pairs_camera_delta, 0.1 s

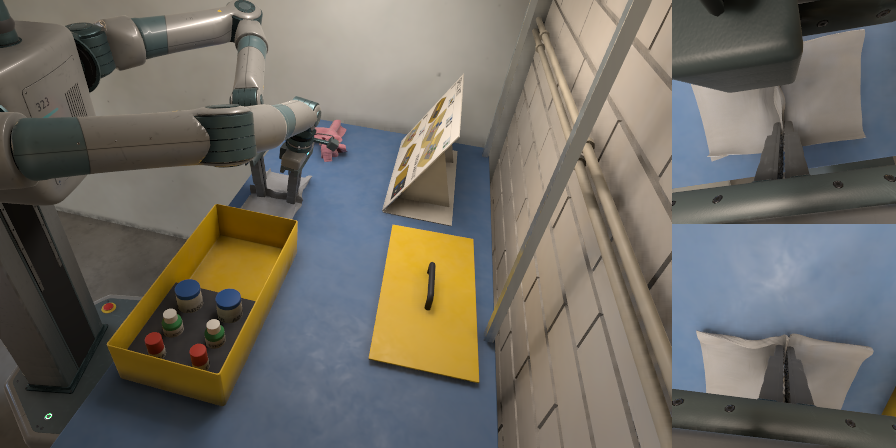R -122 -73 1264, -17 75 65, -26 60 -76, 4. L -208 -92 1278, 4 79 61, -26 60 -76, 4. Base. Camera 765, 6 -77 -63

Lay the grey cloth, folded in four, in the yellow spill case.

R: position x=+1 y=+3 z=+3 rotation rx=+0.0 ry=-0.1 rz=+0.0 grip=-4 | L: position x=-1 y=+4 z=+4 rotation rx=+0.0 ry=-0.1 rz=+0.1 grip=-2 | base forward=+0 left=+0 turn_left=+0.0
